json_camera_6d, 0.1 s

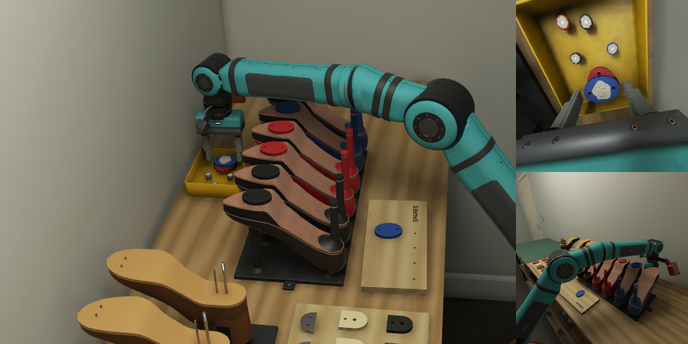R -84 -42 2135, 8 83 55, -98 -4 21, 67. Base. Camera 1174, -8 -83 -55
{"arm": {"position": [-0.084, -0.042, 2.135], "rotation": [-0.201, 0.553, -0.808, -0.976, -0.043, 0.214], "gripper": 0.067}, "base": [0.000, 0.000, 0.000]}

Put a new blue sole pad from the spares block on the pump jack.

{"arm": {"position": [-0.083, -0.075, 2.108], "rotation": [-0.201, 0.554, -0.808, -0.976, -0.043, 0.213], "gripper": 0.067}, "base": [0.000, 0.000, 0.000]}
